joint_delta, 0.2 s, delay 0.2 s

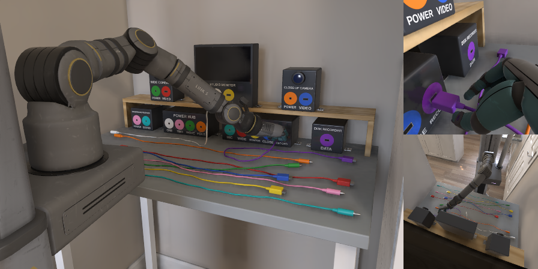R joints -1 77 -42 74 47 -10 73, 625 -332 41, 76 -12 -63, -14 -99 1, 11, tips 13 23 104, 13 56 105, 5 36 62. Torso joints 580. Base. Camera -433 -444 363, 91 32 -28, 32 -95 -3

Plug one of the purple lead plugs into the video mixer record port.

R497505491492509509499492t500504500i500493500m500500500
